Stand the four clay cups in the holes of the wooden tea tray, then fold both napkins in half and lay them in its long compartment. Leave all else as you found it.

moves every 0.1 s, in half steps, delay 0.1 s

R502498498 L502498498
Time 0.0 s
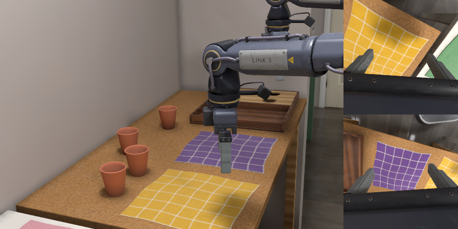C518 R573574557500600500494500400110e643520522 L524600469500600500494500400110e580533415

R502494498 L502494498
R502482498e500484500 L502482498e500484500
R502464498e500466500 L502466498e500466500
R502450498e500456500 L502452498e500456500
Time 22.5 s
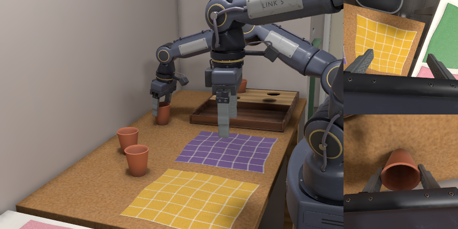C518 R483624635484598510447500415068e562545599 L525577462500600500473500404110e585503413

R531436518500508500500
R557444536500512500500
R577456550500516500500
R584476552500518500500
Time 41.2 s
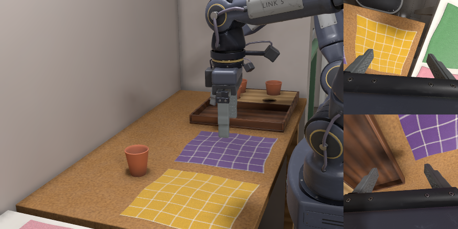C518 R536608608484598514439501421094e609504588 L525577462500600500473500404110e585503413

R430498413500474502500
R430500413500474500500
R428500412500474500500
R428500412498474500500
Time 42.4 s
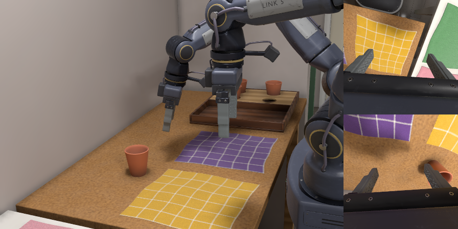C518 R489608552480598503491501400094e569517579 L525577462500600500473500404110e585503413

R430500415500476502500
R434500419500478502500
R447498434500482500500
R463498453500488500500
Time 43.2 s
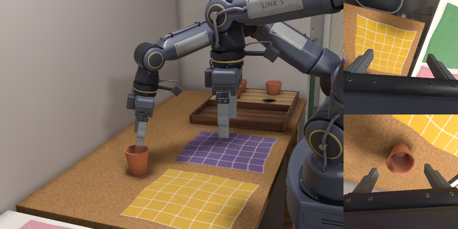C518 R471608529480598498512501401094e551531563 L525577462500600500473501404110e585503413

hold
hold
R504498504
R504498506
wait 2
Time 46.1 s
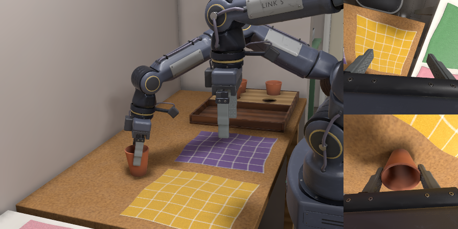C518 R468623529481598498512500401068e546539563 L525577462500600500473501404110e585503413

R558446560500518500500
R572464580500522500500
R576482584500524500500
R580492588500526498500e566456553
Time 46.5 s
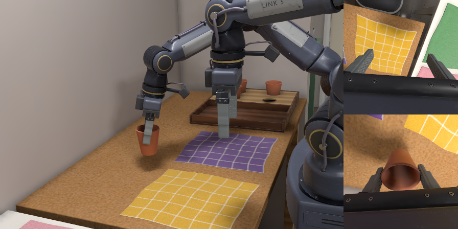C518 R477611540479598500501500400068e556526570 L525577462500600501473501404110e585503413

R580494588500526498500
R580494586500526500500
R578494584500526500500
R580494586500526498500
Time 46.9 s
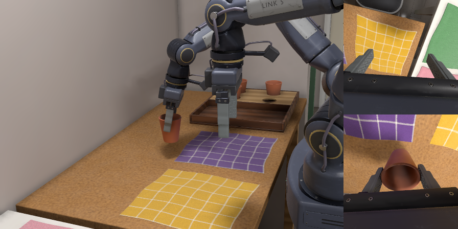C518 R494610558480598504482500402068e571517580 L525577462500600501473501404110e585503413

R580494586500526498500
R578494586500526500500
R578494584500526500500
R580494586500526500500
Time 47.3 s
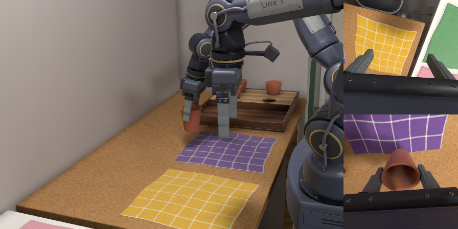C518 R511609577481598507463500407068e587510585 L525577462500600500473501404110e585503413

R578494586500528500500
R580494586500528498500
R578494584500528498500
R580494586500528500500
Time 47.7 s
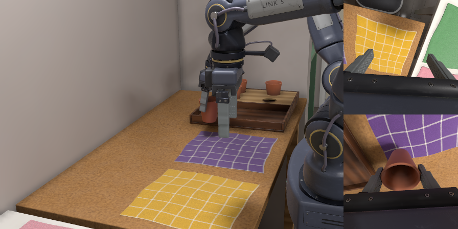C518 R527609595483598511445500416068e601506587 L525577462500600500473501404110e585503413

R582494586500528500500
R578494584502526500500
R580494586502526500500
R580494584500526500500
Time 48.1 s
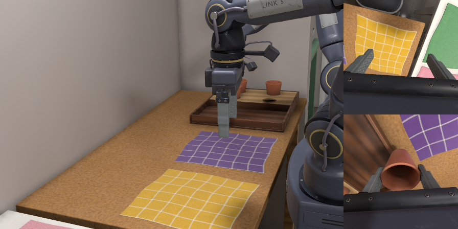C518 R544608614485598514430500429068e612503586 L525577462500600500473500404110e585503413

R580494584500528498500
R580494586500528498500
R580494586500526500500
R582494586502526500500
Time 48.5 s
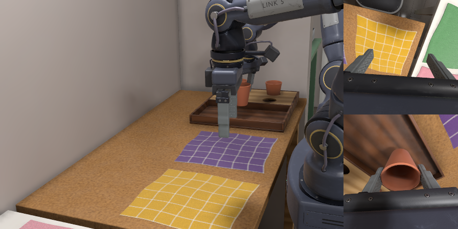C518 R560607632489598516417500444068e618503586 L525577462500600500473500404110e585503413

R580494584502526500500
R580494584500526500500e511510519
R578496582500526500500e510514523
R576498580502524500500
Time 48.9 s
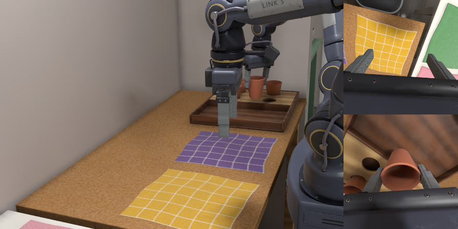C518 R577606651492598518408499461068e620504588 L525577462500600500473500404110e585503413

R573502576502522498500
R556514558500518498500
R535526537500512500500
R515520515
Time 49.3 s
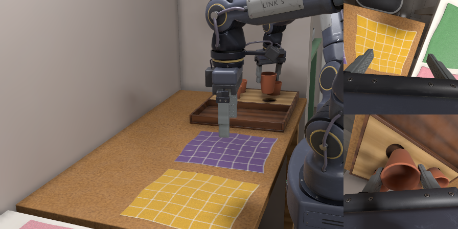C518 R592607666496598519403500477068e620508594 L525577462500600500473500404110e585503413

hold
hold
hold
R502498498
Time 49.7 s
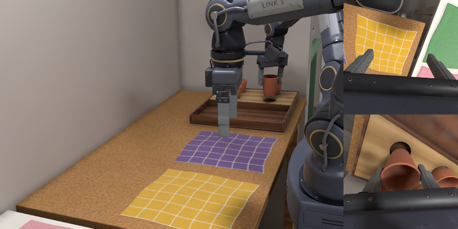C518 R593610668496598519402500479068e620509596 L525577462500600500473500404110e585503413

hold
R500508498
R500524496
R500536496
R500538498
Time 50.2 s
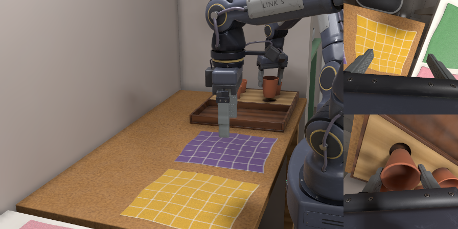C518 R593613668496598519402500479068e620510597 L525577462500600500473500404110e585503413

R502536498
R502530498
R502524498500500500513
hold
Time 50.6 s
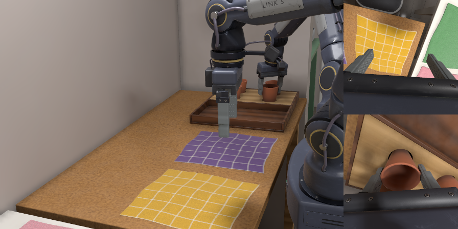C518 R593621668496598519402500479068e618513601 L525577462500600500473500404110e585503413

hold
hold
hold
hold
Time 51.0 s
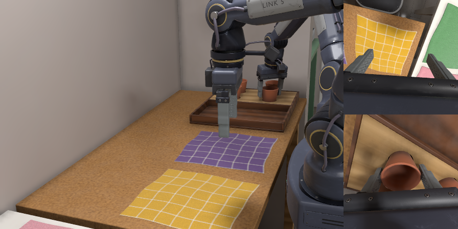C518 R593622668496598519402500479080e618513602 L525577462500600500473500404110e585503413

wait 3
R500498498
R500498496
hold
R500498496
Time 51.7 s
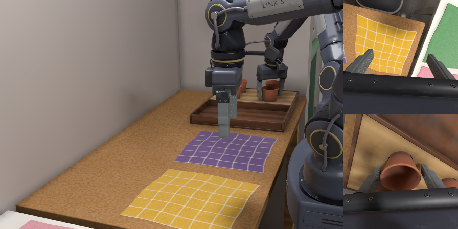C518 R593622668496598519402500479081e618513602 L525577462500600500473500404110e585503413

hold
hold
R502472494
R503444486
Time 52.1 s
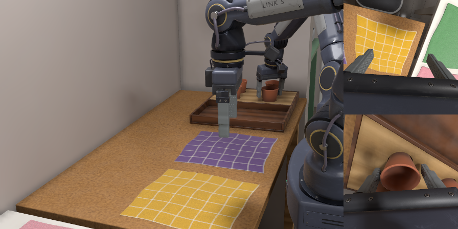C518 R593622667496598519402500479081e618513601 L525577462500600500473500404110e585503413

R500422470500498500500 L498504500
R494422451500496500500 L494508504500502500500
R483442425500492500500 L487516511
R475470404498488498500 L481522517500502500500
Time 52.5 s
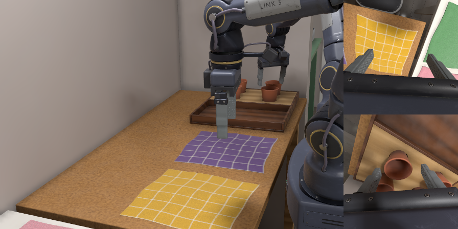C518 R592607660495598520403500477081e621506592 L524578463500600500472500404110e584503414

R472492396496486498500 L478526520500504500500
R470500391496486498500 L478526520
R470504391496486498500 L478526520500502502500
R470504391496486498500 L478526520500504502500
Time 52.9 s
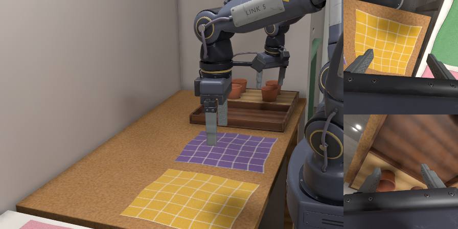C518 R586605637495598517406501467081e626500580 L519584467501600500471500404110e577500420

R470504395496488498500 L478526520
R470504393496488498500 L478526520502502500500
R470504391496486498500 L478526520502502500500
R470504391496486500500 L478526520500504500500
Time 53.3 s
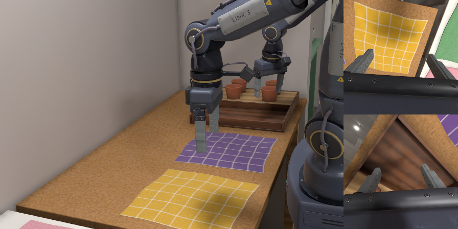C518 R580606615495599515409502458081e631498573 L514590472500600500469500405110e570498426

R468506393496486500500 L478526520500504502500
R467508397496486498500 L478526520500504502500
R468510395496486498500 L478526522
R466510393496486498500 L478528522502502500500
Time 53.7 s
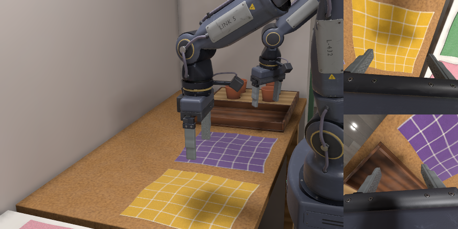C518 R573608593496599513414503449081e633498571 L510596476500600499466500406110e563497433

R466512393496486498500 L478528522502504500500
R464512393496486500460 L478528522500504500460
R464514395496486500460 L478526522500504500460
R464514395496486498460 L478526522500502502460
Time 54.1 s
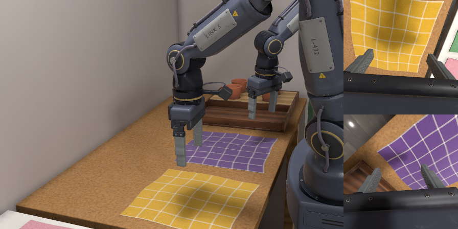C518 R565610570495599511420503440081e625499576 L504602482500600500464500407110e555498441

R462516393494486498500e402516529 L476526522500502502500
R462516393494484500469 L476526522500504500460
R462516395496484500500 L478528522502504500460
R461516397496486498500 L478528520502504500470
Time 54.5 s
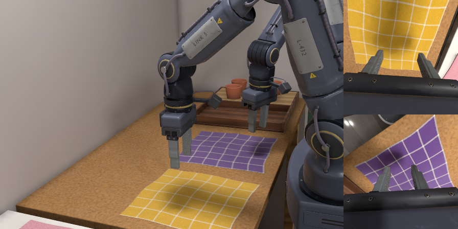C518 R558614548496600508427503432039e606502581 L499608487500600500461500408070e548500448

R462518395496486498500 L478528520
R462520395496486498500 L476528522500504502500
R461520399496486500500e405532455 L478526522
R461520397496486500500e409536449 L478526524500504500500
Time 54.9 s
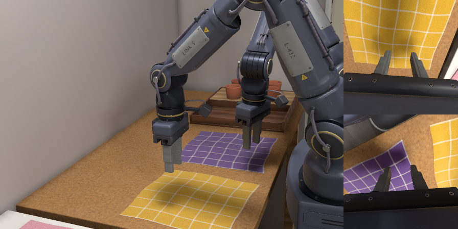C518 R549618526498600506434503425039e583506574 L494614491500600500459500409040e541503454

R461520399496484498500 L478528524
R461518401496484498500 L476528522500502500500
R461518399496486500500 L476528524500504502500
R461518399496486500500 L478526524500504502500
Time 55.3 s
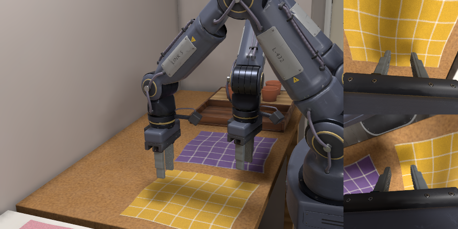C518 R541622505499600504443502418039e565514562 L489620496501600500457500410040e534507460

R461520399496486500500e445550436 L478526522500504500500
R463520405496486498500 L478526520
R471514426496488500500 L483522517500502502500
R480510444496492500500 L489514515500502502500
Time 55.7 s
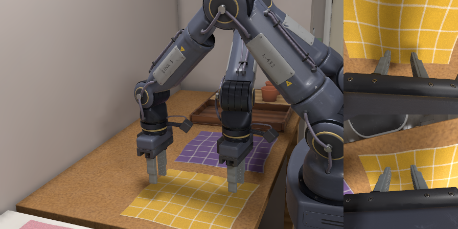C518 R532627484500600502452502412039e554524547 L484626501500600500455500411040e528513465

R490504471 L497506510
R499500492
R502498500500498502500
hold
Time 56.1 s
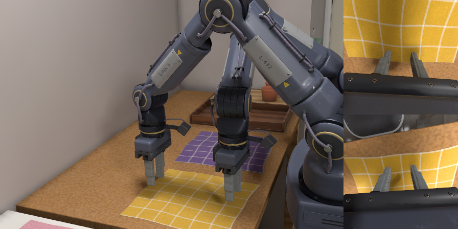C518 R530628478500600500454500411039e551528541 L483628502500600500454500411040e526514467

R502502502 L500500500
R500514502 L496512500
R496528500 L492526499
R496532498 L492532497502498500500
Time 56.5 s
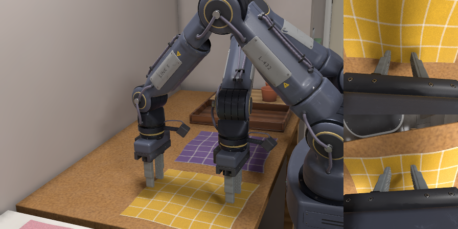C518 R530630478500600501455500411039e551529541 L482630502500600500454500411040e526515468

R498530498500498500500 L494530498
R500518498 L498518500
R502510500 L502508502
R502506502 L502504500
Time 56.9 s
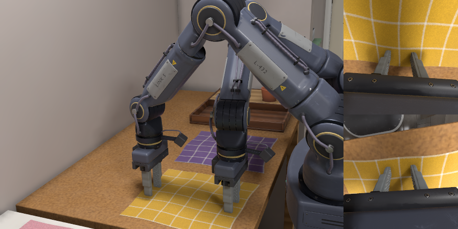C518 R529635478500600500456500410039e549532539 L480635502500600500455500411040e522519469

R502504502
R502504502500500500500
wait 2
R502504502500500500490 L502504500500500500490
R502504502500500500490 L502502500500500500490
R502502502500500500490 L502502500500500500490
hold
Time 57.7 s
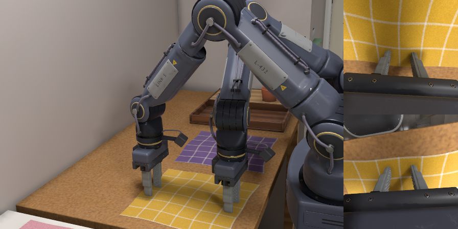C518 R529635478500600500456500410039e549532539 L480635502500600500455500411040e522519469

R502502502500500500490 L502502500500500500490
R502502500500500500490 L502502500500500500490
R502504500500500500490 L502502502500500500490
R502502500500500502492 L502502502500500500490
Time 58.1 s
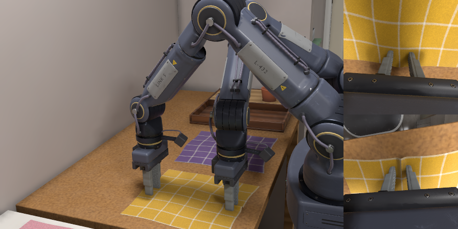C518 R529635478500600500456500410020e548532539 L480635502500600500455500411030e522519469

hold
R502504502500500500497 L502502500500500500491
hold
R502502502
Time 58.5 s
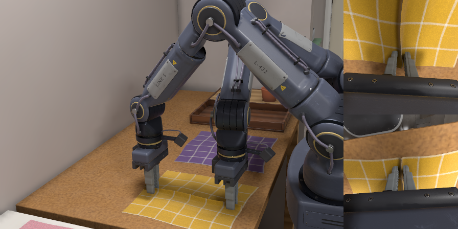C518 R529635478500600500456500410009e549532539 L480635502500600500455500411012e522519469

hold
hold
R502500500500500500495 L502500500500500500494
R502498500500500500495 L502498500500500500494
L502498500500500500495
